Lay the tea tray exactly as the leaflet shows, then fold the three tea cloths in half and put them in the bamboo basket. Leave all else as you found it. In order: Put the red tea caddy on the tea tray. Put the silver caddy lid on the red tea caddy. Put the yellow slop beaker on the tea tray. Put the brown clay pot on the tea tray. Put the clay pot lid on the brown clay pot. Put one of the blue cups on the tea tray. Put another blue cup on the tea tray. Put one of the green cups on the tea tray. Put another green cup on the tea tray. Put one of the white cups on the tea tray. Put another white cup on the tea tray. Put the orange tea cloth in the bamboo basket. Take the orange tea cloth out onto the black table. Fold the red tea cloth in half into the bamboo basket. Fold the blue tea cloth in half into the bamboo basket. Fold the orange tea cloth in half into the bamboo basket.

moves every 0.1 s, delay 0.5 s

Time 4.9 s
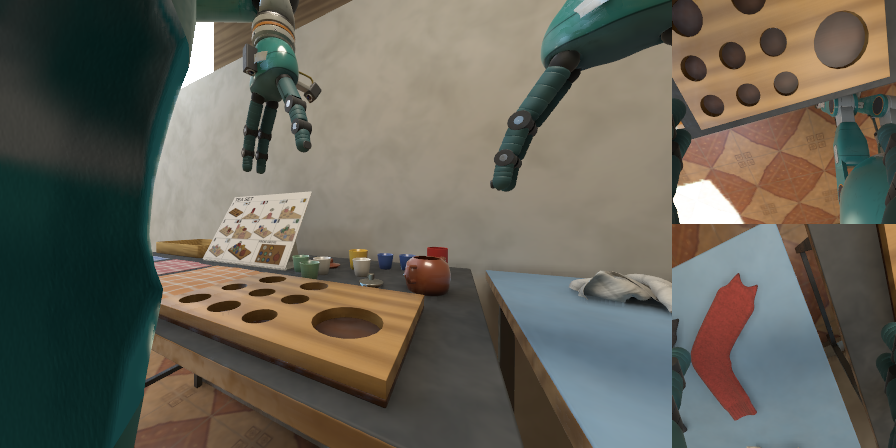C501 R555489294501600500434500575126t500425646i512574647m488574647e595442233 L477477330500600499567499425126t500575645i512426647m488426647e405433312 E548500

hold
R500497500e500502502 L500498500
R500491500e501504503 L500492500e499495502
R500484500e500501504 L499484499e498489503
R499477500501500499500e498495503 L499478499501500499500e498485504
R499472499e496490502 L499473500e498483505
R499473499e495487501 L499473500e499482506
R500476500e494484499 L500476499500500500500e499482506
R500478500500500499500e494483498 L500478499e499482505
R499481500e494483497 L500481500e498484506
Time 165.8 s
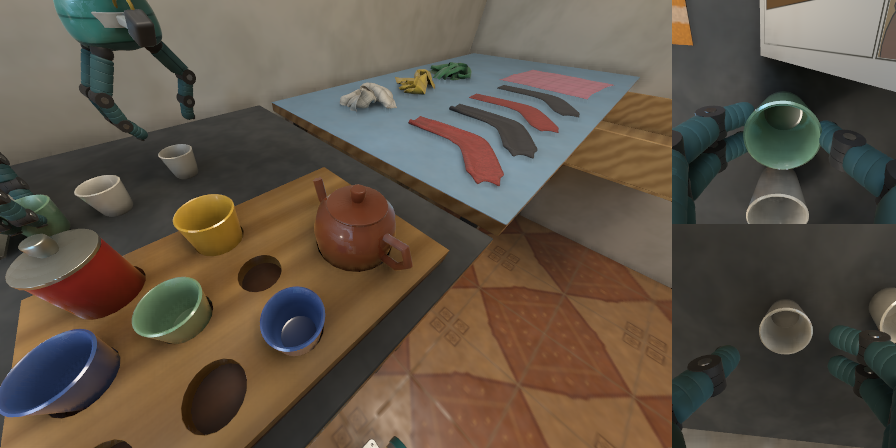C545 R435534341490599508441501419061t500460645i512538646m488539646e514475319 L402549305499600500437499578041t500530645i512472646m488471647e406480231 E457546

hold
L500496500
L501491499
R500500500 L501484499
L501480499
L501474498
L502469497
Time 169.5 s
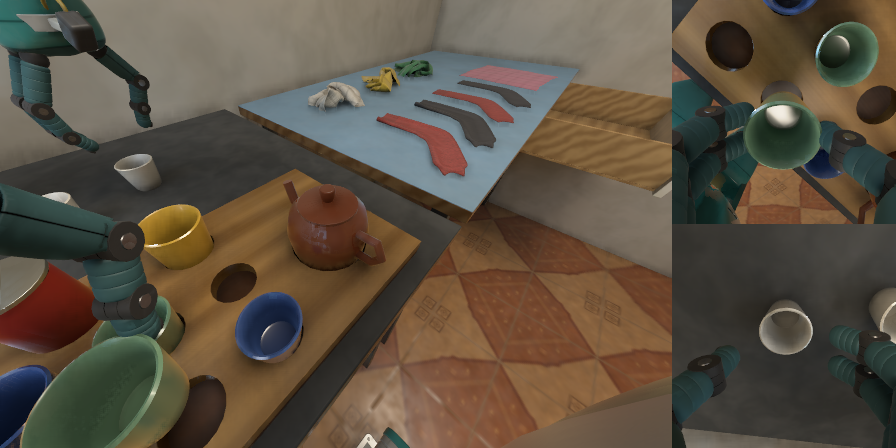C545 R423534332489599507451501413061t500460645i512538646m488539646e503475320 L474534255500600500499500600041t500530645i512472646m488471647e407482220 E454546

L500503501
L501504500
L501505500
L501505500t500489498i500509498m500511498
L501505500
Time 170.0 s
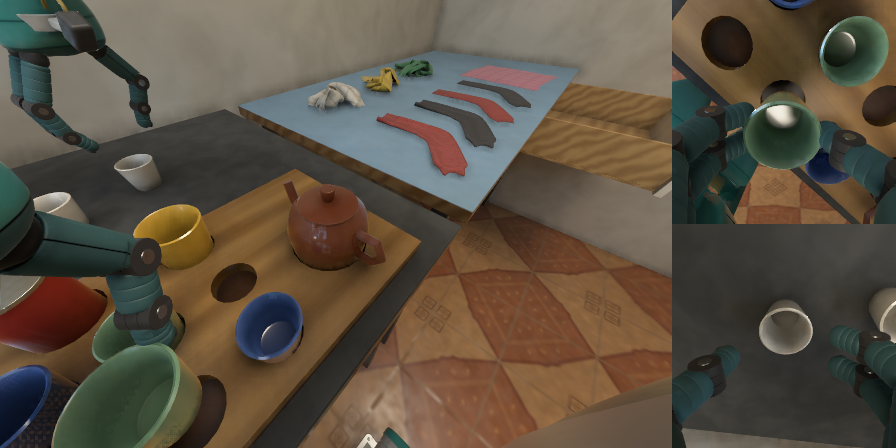C545 R423534332489599507451501413061t500460645i512538646m488539646e503475320 L474536255500600500499500600041t500530645i512472646m488471647e407483220 E454546

L500505501
L500505501
L500504500
L500504500
L500504500
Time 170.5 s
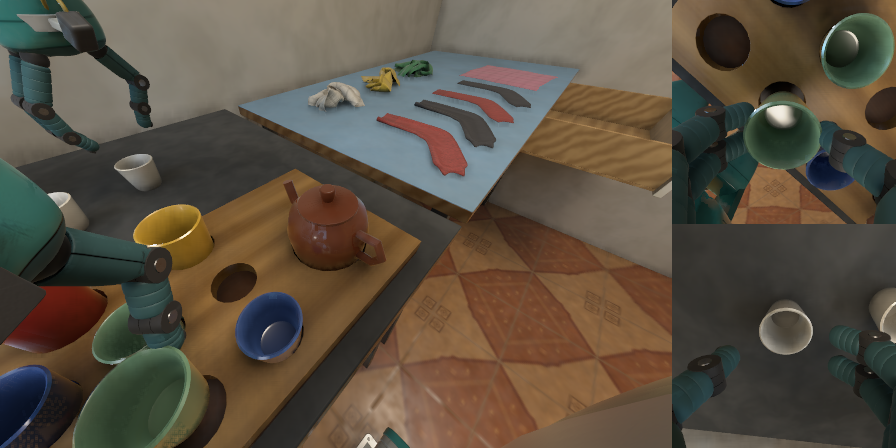C545 R423534332489599507451501413061t500460645i512538646m488539646e503475320 L475539255500600500499500600041t500530645i512473646m488471647e408484220 E454546

L501505500
L500505500
L500504500
L500504500
L500505500
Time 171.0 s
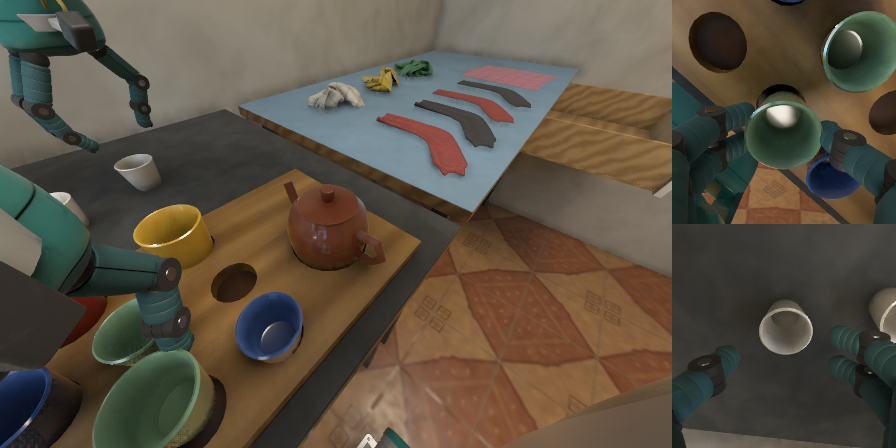C545 R423534332489599507451501413061t500460645i512538646m488539646e503475320 L475541255501600500499500600041t500530646i512473646m488471647e408486220 E454546

L500505500
L500504500
L500504500
L500505500
L500505500
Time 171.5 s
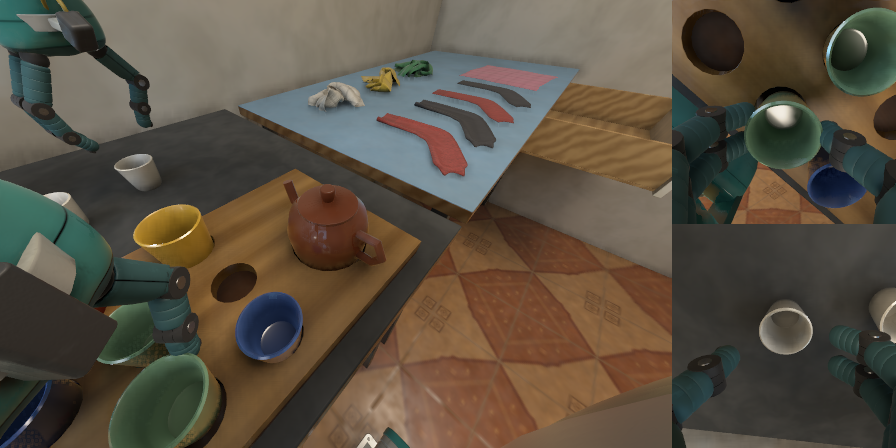C545 R423534332489599507451501413061t500460645i512538646m488539646e503475320 L475544255500600500499500600041t500530646i512473646m488471647e408487219 E454546

L500505500
L500500500
hold
hold
hold
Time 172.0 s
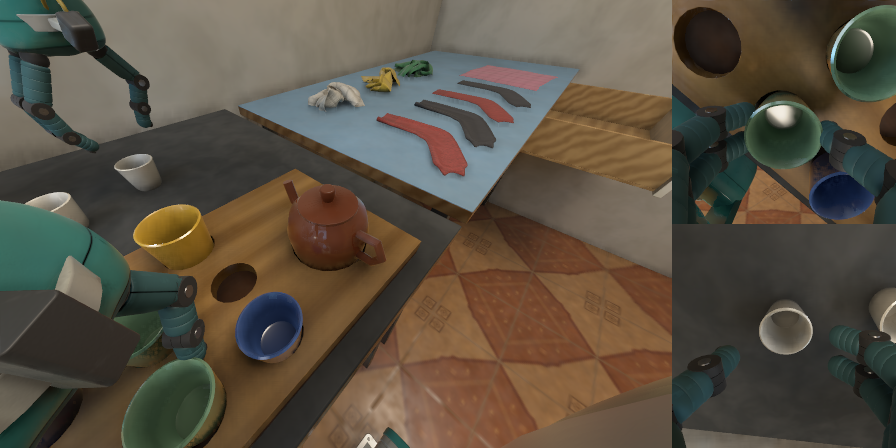C545 R423534332489599507451501413061t500460645i512538646m488539646e503475320 L475547255501600500499500600041t500530646i512473646m488471647e409489219 E454546

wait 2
Li500507498m500509498
Lt500495499i500503499m500505499
Lt500501500i500499500m500499500
Lt500502500i500499500m500498500
Lt500503500i500497500m500497500
Lt500504500i500496500m500496500
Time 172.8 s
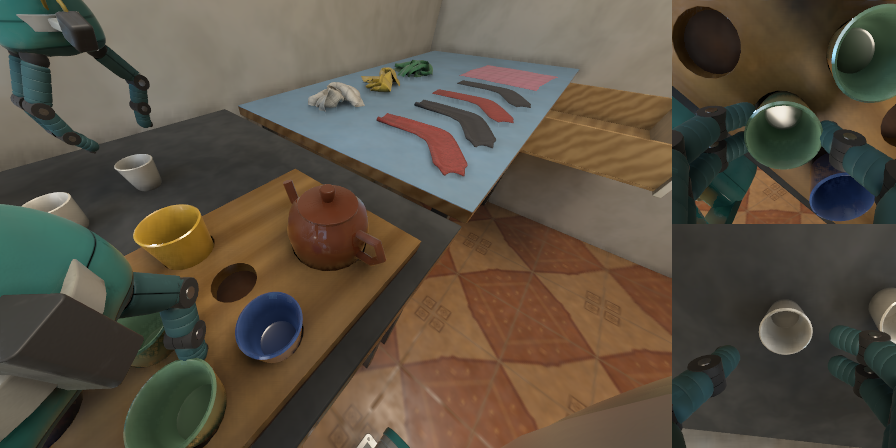C545 R423534332489599507451501413061t500460645i512538646m488539646e503475320 L475546255501600500499500600044t500532646i512472646m488469647e408489219 E454546

Lt500508500i500490500m500492500
hold
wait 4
R500501500t500498500i500503500m500502500 L500496500
R499502500 L500491500
R499503500t500498500i500502500 L500485500
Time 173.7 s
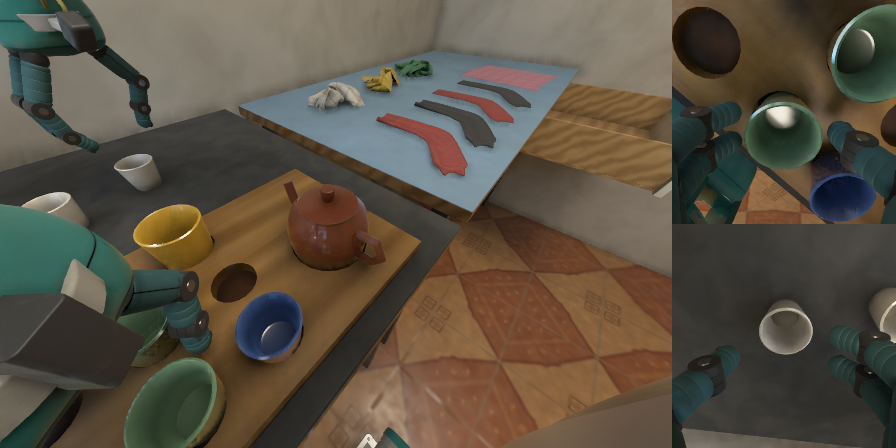C545 R423534332489599507451501413061t500460645i512538646m488539646e503475320 L475547255500600500499500600061t500540646i512462646m488462647e409489219 E454546

R499503501 L500481500
R500504501 L499476499
R499505500 L497472500
R499505500 L490471499500497500500
R499506501 L480472499500494500500
R498507501 L469478498499492500500
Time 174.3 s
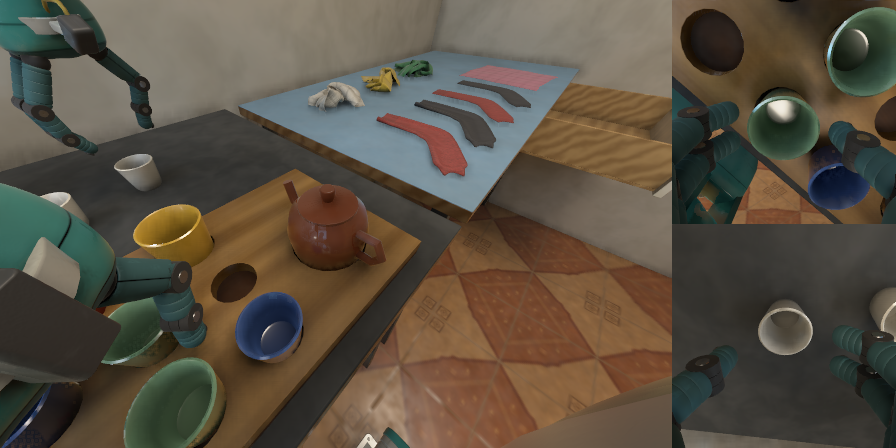C545 R422535332489599507451501413065t500459645i512541646m488540646e503476320 L475542255501600501499499600061t500540646i512462646m488461647e408485220 E454546

R498507500 L461484497499489500500
R498507501 L458487497500488500500
R499507501499500500500 L458488498500488500500
R499507500 L458490500500488501500
R499508501 L458492502500488501500
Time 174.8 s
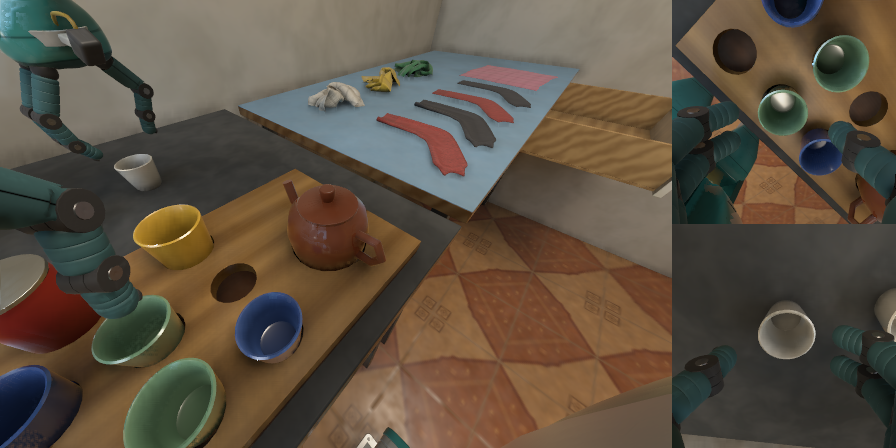C546 R421533332489599507452501412065t500458645i512541646m488540646e501473318 L468522255500600501492499600061t500540646i512462646m488461647e403471214 E454546

R499507501 L457494505500488500500
R499506500 L458495509500487500500
R499506500 L460497512500486501500
R500506501 L462499514500487501500
R500505500 L465500515500488500500
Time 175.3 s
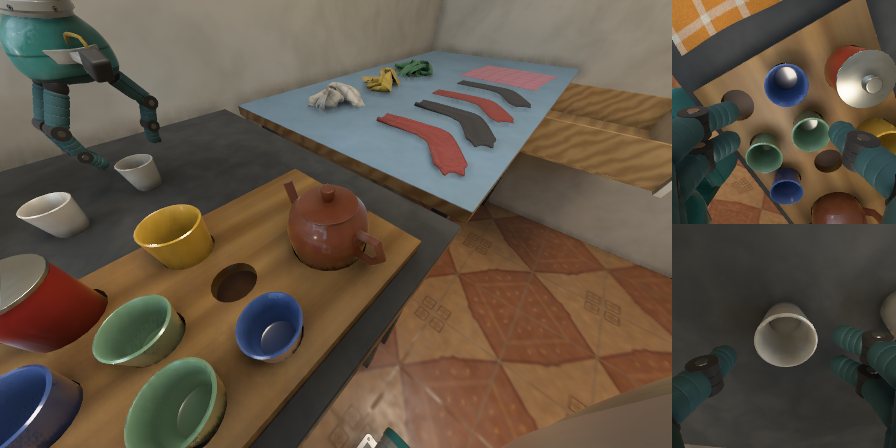C545 R421542333489599506451500413065t500458645i512541646m488540646e501479317 L445520255500600500470500595061t500540646i512462646m488461647e394470198 E454546

R500505500 L468501515500489500500
R500505500 L472501513500490501500
R500504500 L475501511500491501500
R499503500 L478501510500492500500
R500504500 L481501509500493500500
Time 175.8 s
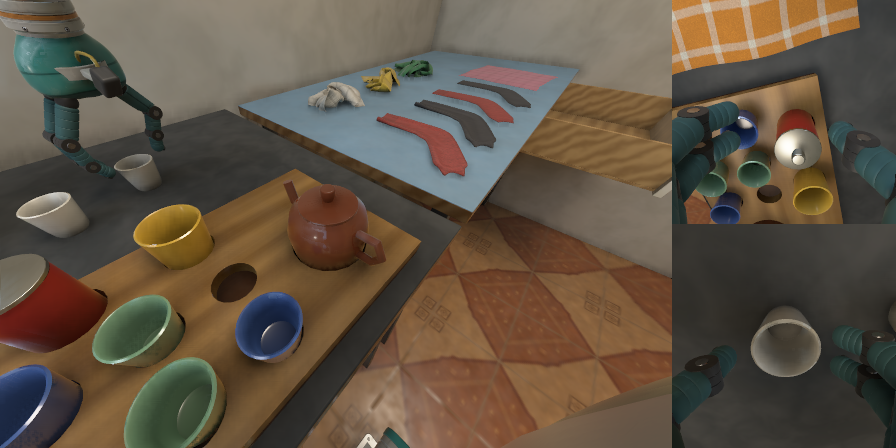C545 R421545334489599506451500413065t500458645i512541646m488540646e500481316 L423518261500600500448500585061t500540646i512462646m488461647e393468193 E454546

R500503500 L484501508501495501500
R500502501 L488500506501496501500
R500502500 L491500504500496500500
R500502500 L493500503
L496500502500499500500
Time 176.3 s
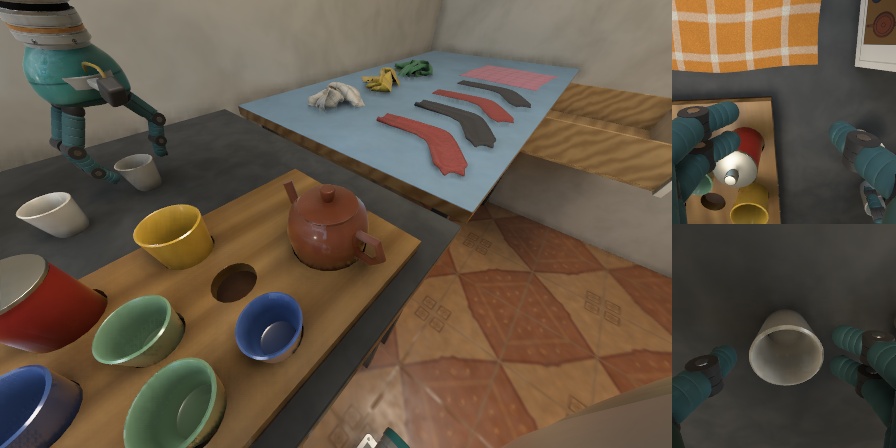C545 R421547333489599506451500413065t500458645i512541646m488540646e500482315 L408519268500600499433501574061t500540646i512462646m488461647e393468195 E454546

hold
hold
hold
Rt500505500i500495500m500495500
hold
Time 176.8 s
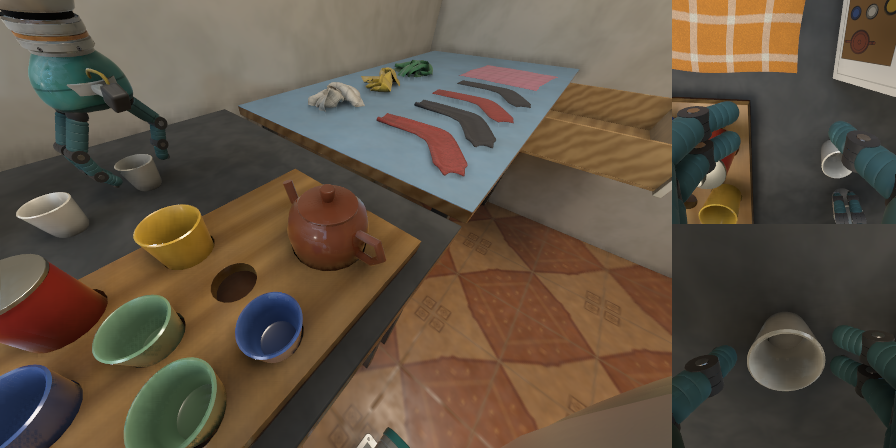C545 R421549333489599506451500413065t500458645i512541646m488540646e499482315 L403519270500600500428500570061t500540646i512462646m488461647e394468196 E454546

Rt500505500i500495500
Rt500505500i500495500m500495500
Rt500505500i500495500m500495500
Rt500505500i500495500
Rt500505500i500495500m500495500
Rt500505500i500495500m500495500
Rt500505500i500495500
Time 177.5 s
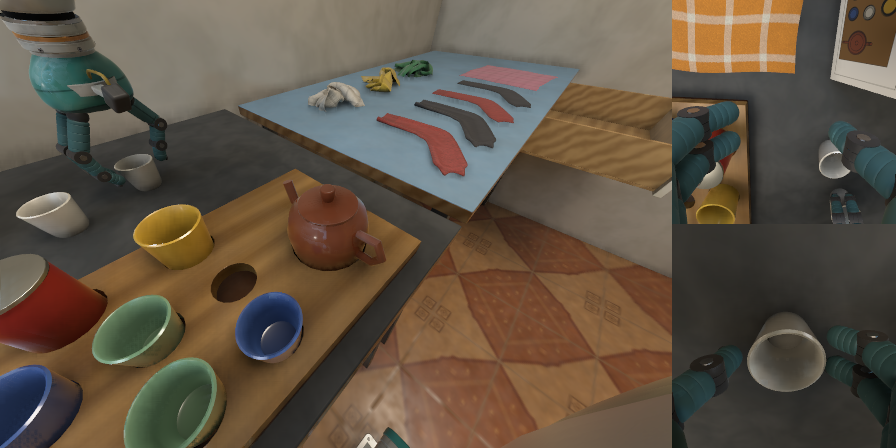C545 R421549333489599506451500413056t500463645i512536646m488536646e499482315 L403519271500600500428500570061t500540646i512462646m488461647e394468196 E454546

Rt500500499i500495500m500501500
Rt500499500i500499500
Rt500505499i500498500m500497500
Rt500511498i500495499m500493499
Rt500514497i500493498m500490498
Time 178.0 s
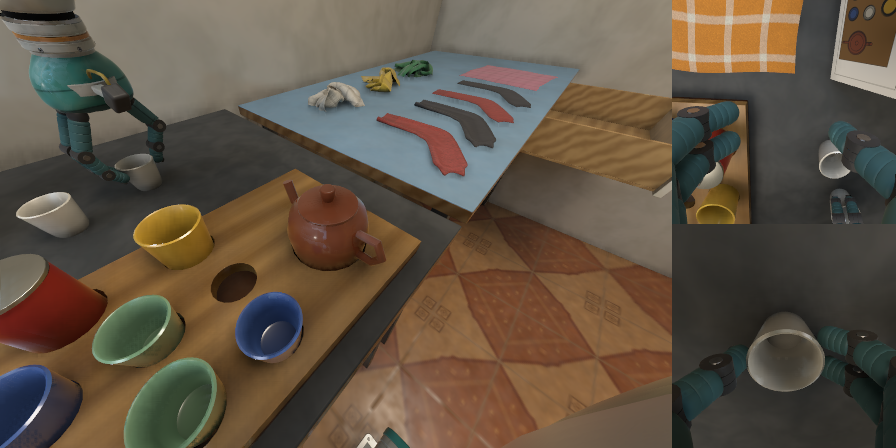C545 R421549333489599506451500413044t500469646i512529646m488531646e499482315 L403519271500600500428500570061t500540646i512462646m488461647e394468196 E454546

Rt500512497i500492498
Ri500491498m500490498
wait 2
R501496499
R502490498
R502484498
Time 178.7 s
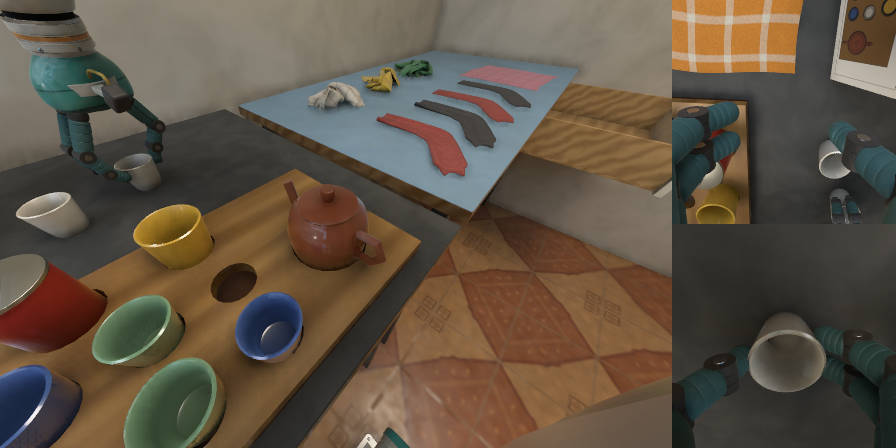C545 R421549334489599506451500413041t500471645i512528646m488530646e499482315 L403519271500600500428500570061t500540646i512462646m488461647e394468196 E454546

R503480497
R504475496
R505471495
R509468491500499500500
R515469486500498499500e515486515
R523477480500495499500e521491518
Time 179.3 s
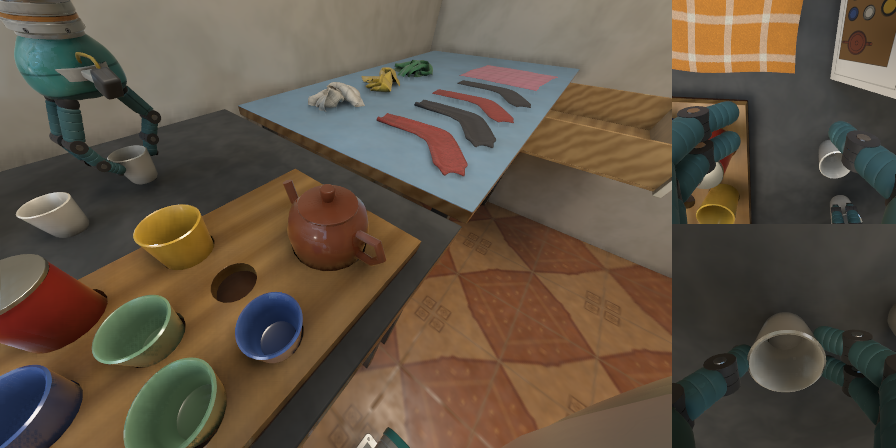C545 R422542332489599506451500413041t500471645i512527646m488530646e502480317 L403519271500600500428500570061t500540646i512462646m488461647e394468196 E454546

R529487474500491500500e526499518
R533495470499489500500e527504516 L500500500
R533499469499489500500e525504514
R533501469499490499500
R533501470500490499500
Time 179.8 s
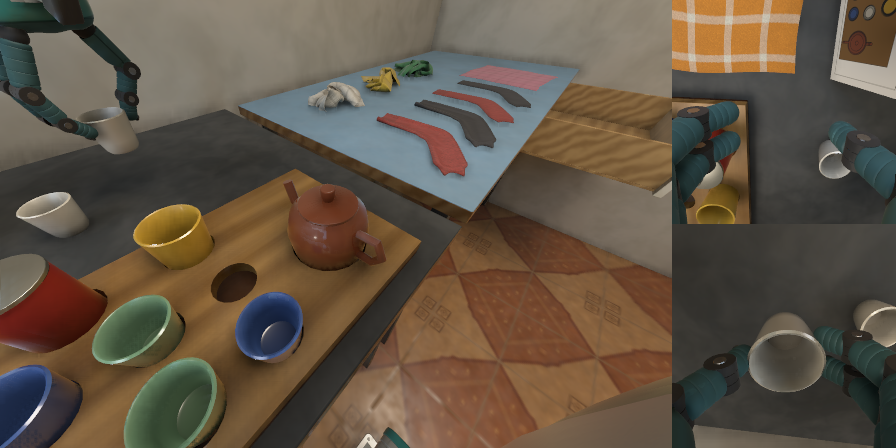C545 R429527326489599506455500411041t500471645i512527646m488530646e509474325 L403519271500600500428500570061t500540646i512462646m488461647e394468196 E454546

R533500470500490500500
R533500469499490500500
R533500470499490499500
R531500471500490499500
R529501473500491499500
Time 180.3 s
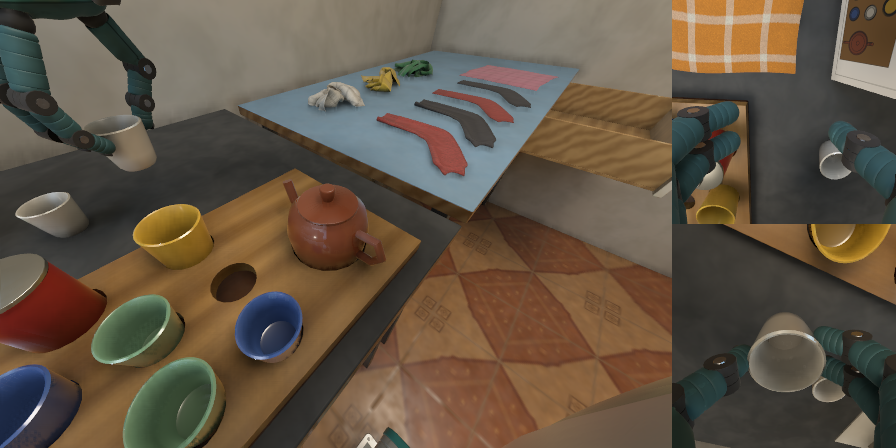C545 R446525309488599504473501404041t500471645i512527646m488530646e523476333 L402519271500600500428500570061t500540646i512462646m488461647e393468196 E454546

R527501476500492499500
R524502478499492500500
R520505481499493500500
R515511486500496499500
R509515491500498499500
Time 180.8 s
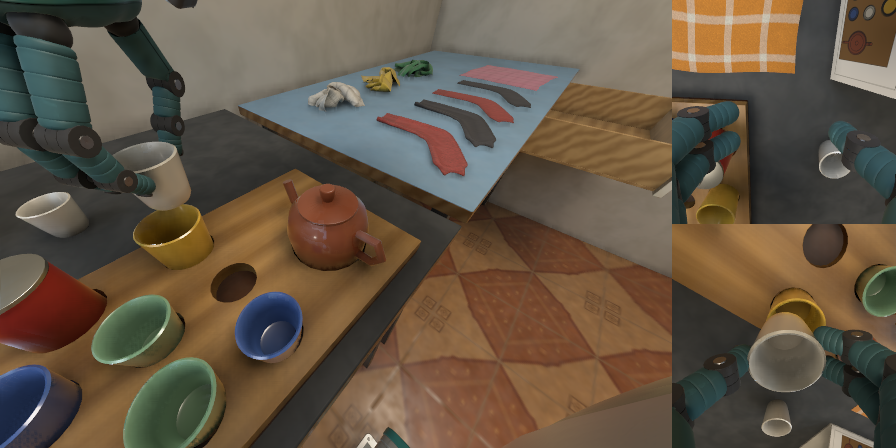C545 R464526292488599502491501400041t500471645i512527646m488530646e531477335 L403519271500600500428500570061t500540646i512462646m488461647e394468196 E454546

R504516496
R502515498
R500511500
R500508500
hold
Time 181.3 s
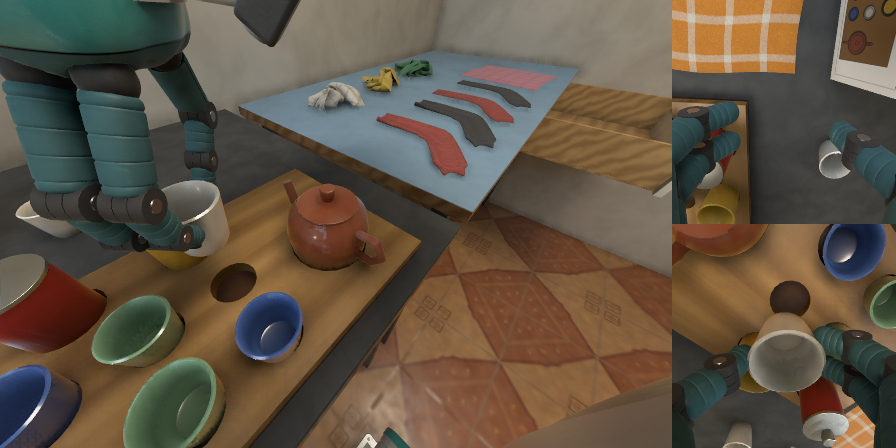C545 R474530283488599500502501400041t500471645i512527646m488530646e533481335 L403519271500600500428500570061t500540646i512462646m488461647e394468196 E454546

R500501500
hold
hold
R500501500
R500503500
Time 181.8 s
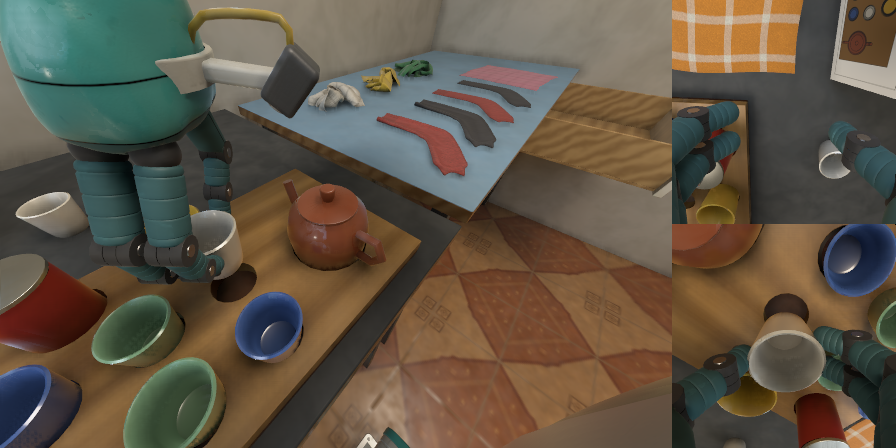C545 R474536283488599500502500400041t500471645i512527646m488530646e534484335 L403519271500600500428500570061t500540646i512462646m488461647e394468196 E454546

R500504500
R500505500
R500505499
R500505499
R500505500
R500505501
R500505501
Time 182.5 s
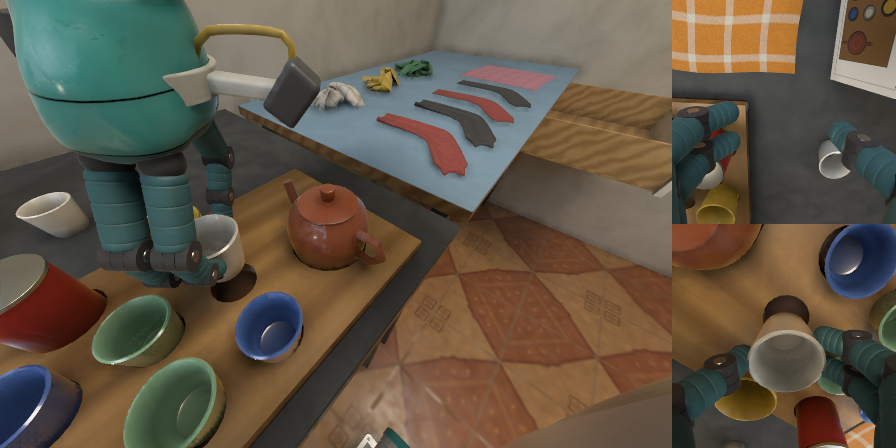C545 R474537283488599500502500400041t500471645i512527646m488530646e534485334 L403519271500600500428500570061t500540646i512462646m488461647e394468196 E454546

R500504500
R500504500
R500505500
R500505500
R500505500
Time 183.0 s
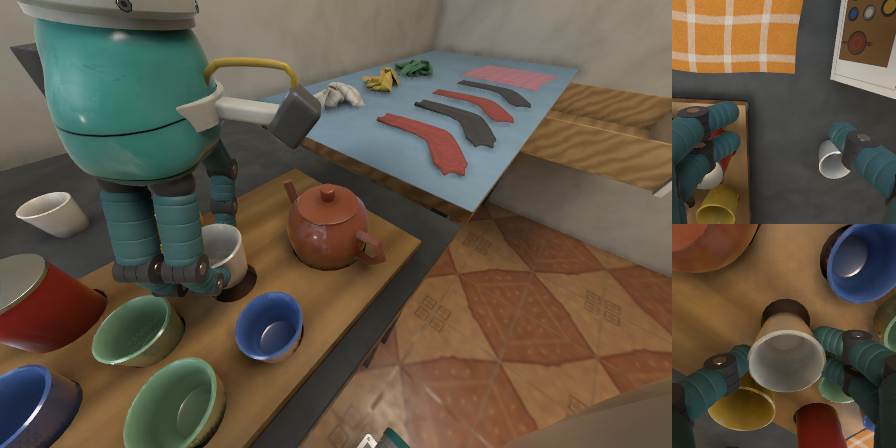C545 R474540283488599500502500400041t500471645i512527646m488530646e535487334 L403519271500600500428500570061t500540646i512462646m488461647e394468196 E454546

R500505500
R500504500
R500504500
R500505500
R500505500
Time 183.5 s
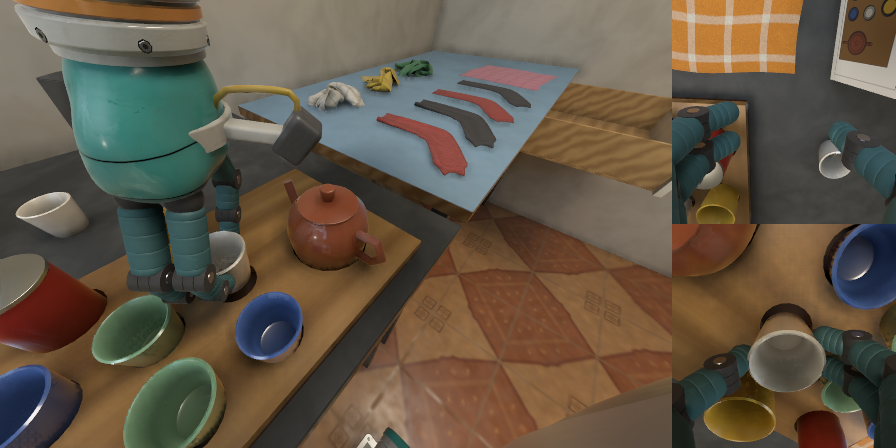C545 R474542283488599500502500400041t500471645i512527646m488530646e535488334 L403519271500600500428500570061t500540646i512462646m488461647e394468196 E454546

R500504500
R500504500
R500505500
R500504500
R500500500
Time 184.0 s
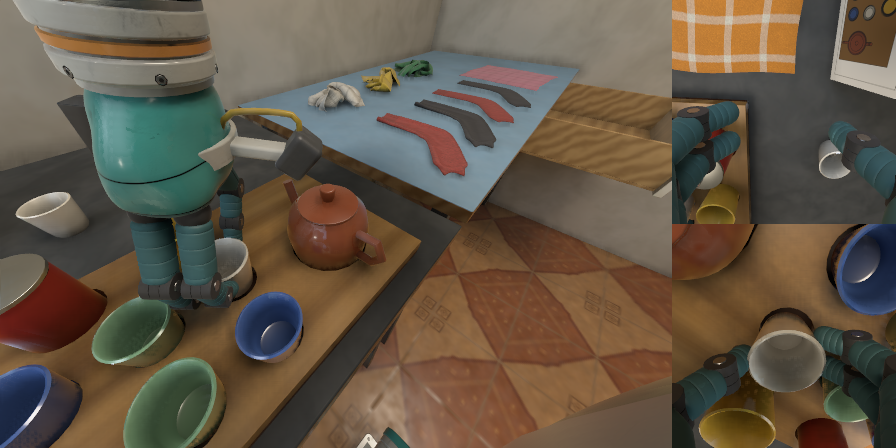C545 R474545283488599500502500400041t500471645i512527646m488530646e536490333 L403519271500600500428500570061t500540646i512462646m488461647e394468196 E454546

hold
hold
hold
hold
hold
